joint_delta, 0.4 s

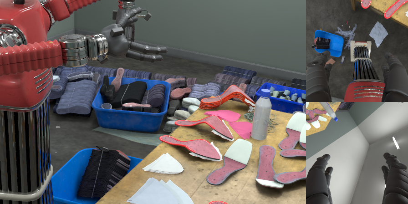R joints 39 101 -26 124 11 12 38, 499 -308 436, 76 65 7, -56 60 57, 126, tips 18 -74 147, 18 74 147, -18 74 147, -18 -74 147. L joints 116 33 -87 114 -65 97 -7, 388 93 267, 0 0 -100, 0 -100 0, 126, tips 18 74 147, 18 -74 147, -18 -74 147, -18 74 147. Torso joints 460. Camera 603 -1710 827, -5 92 -39, 100 8 6

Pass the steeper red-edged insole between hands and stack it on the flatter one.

R572408435540661316274500i500500500m500500500r500500500 L501500501500501501500500 T499
